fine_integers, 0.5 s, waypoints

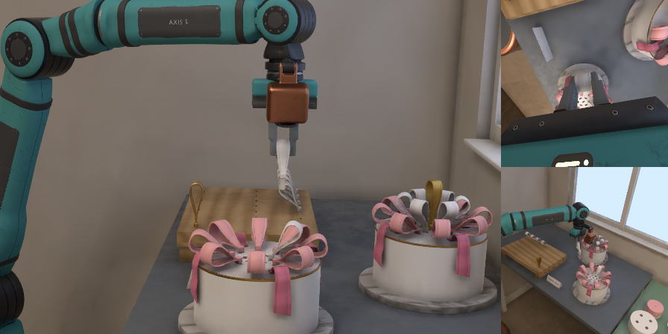R 566 -514 261, 0 -1 -100, 95 -31 1, 22. Base. Camera 38 -1865 521, 32 93 -20, 95 -32 3
56602,-51444,26100,25280,18427,-93,2224,0,0,0

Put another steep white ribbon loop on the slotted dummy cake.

51215,-64244,25111,30190,8583,-21,1915,6,2,0
